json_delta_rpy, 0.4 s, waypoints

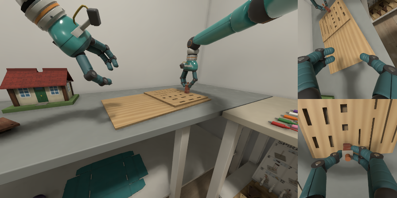R 424 -698 74, 4 -2 -100, 97 -25 4, 17, tips 0 -17 146, 12 16 146, -12 16 147. L 459 -210 165, 0 -70 -71, -64 55 -54, 59, tips 0 39 137, 12 -38 138, -12 -38 138. Base. Head -46 18. Camera 160 -67 185, 66 -68 -31, -72 -70 0

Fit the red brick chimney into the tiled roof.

{"right": {"position": {"x": 48.8, "y": 87.4, "z": 109.3}, "rotation": {"roll": 0.0, "pitch": -0.8, "yaw": -20.5}, "grip": 0.02, "thumb": {"thumb_x": 0.0, "thumb_y": 6.2, "thumb_z": -2.4}, "index": {"index_x": 0.0, "index_y": -5.7, "index_z": -1.7}, "middle": {"middle_x": 0.0, "middle_y": -5.7, "middle_z": -1.8}}, "left": {"position": {"x": 0.0, "y": 0.1, "z": 0.0}, "grip": 0.46, "thumb": {"thumb_x": 0.0, "thumb_y": -0.7, "thumb_z": -0.1}, "index": {"index_x": 0.0, "index_y": 0.1, "index_z": 0.1}, "middle": {"middle_x": 0.0, "middle_y": 0.8, "middle_z": -0.4}}, "base": {"forward": 0.2, "left": 0.1, "turn_left": 0.0}}
